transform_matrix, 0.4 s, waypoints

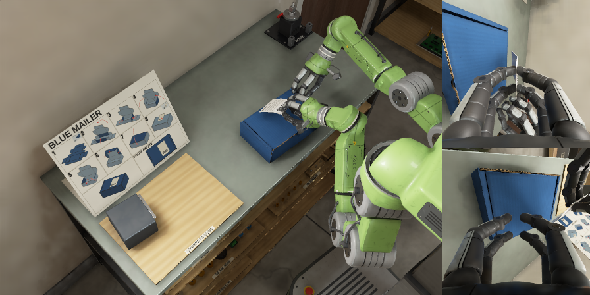R 586 -88 134, -3 59 -81, -3 81 59, 12, tips 18 -14 147, 18 14 146, -18 14 146, -18 -14 147. L 542 24 179, 86 13 -50, 50 7 87, 0, tips 18 5 146, 18 -6 146, -18 -5 146, -18 6 145. Base. Camera -70 756 1338, 44 -33 -83, -60 -80 0
right matrix: -0.999 -0.033 -0.028 0.586 -0.043 0.810 0.585 -0.088 0.004 0.586 -0.810 0.134; gripper: 0.012; thumb: 0.018 -0.014 0.147; index: 0.018 0.014 0.146; middle: -0.018 0.014 0.146; ring: -0.018 -0.014 0.147
left matrix: -0.149 0.495 0.856 0.542 0.989 0.072 0.131 0.024 0.003 0.866 -0.501 0.179; gripper: 0.000; thumb: 0.018 0.005 0.146; index: 0.018 -0.006 0.146; middle: -0.018 -0.005 0.146; ring: -0.018 0.006 0.145
base: 0.000 0.000 0.000

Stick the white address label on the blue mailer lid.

right matrix: -0.999 -0.033 -0.028 0.586 -0.043 0.810 0.585 -0.089 0.004 0.586 -0.810 0.134; gripper: 0.013; thumb: 0.018 -0.015 0.147; middle: -0.018 0.015 0.146; ring: -0.018 -0.014 0.146
left matrix: -0.048 0.496 0.867 0.536 0.999 0.025 0.041 -0.013 -0.002 0.868 -0.496 0.152; thumb: 0.018 -0.008 0.139; index: 0.018 0.011 0.138; middle: -0.018 0.013 0.137; ring: -0.018 -0.010 0.137
